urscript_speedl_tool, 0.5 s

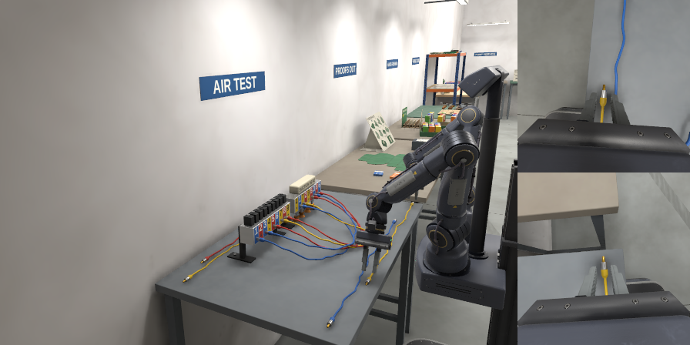R 750 696 1907, 21 91 36, 86 0 -50, 24. L 347 694 1210, -21 91 -37, -86 0 51, 24. Base. Camera 746, -1 27 96, 100 4 0

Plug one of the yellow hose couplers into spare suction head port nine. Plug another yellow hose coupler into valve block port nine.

speedl(in_tool([-0.012, 0.000, 0.035, -0.01, 0.00, 0.02]), a=5) # right
rq_move(199) # right
speedl(in_tool([-0.016, -0.003, 0.033, 0.00, 0.00, -0.01]), a=5) # left
rq_move(198) # left
set_base([0.000, 0.000, 0.000])
